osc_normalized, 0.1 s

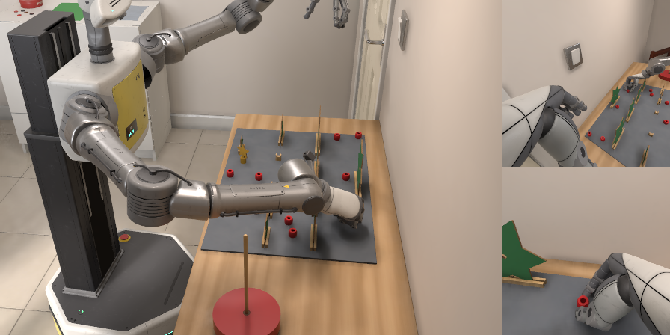R 773 -220 23, 6 49 -87, 99 -12 0, 6, tips 16 35 134, 17 67 135, 7 47 78, -11 44 69. L 639 331 349, -22 -37 -90, -86 52 0, 104, tips 9 10 133, 25 -112 135, 6 -113 135, -11 -113 131. Base. Camera 749 -1334 893, -16 82 -55, 98 19 -1

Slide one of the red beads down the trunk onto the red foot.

[0.001, 0.005, 0.011, 0.000, 0.000, 0.000, 1.00, -0.005, 0.007, 0.001, 0.000, 0.000, 0.000, 0.001, 0.001, -0.009, 0.000, 0.000, -0.015, 0.000, 0.000, 0.000, 0.000, 0.000, 0.000, -1.00, 0.000, 0.000, 0.000, 0.000, 0.000, 0.000, 0.000, 0.000, 0.000, 0.000, 0.000, 0.000, 0.000, 0.000, 0.000]
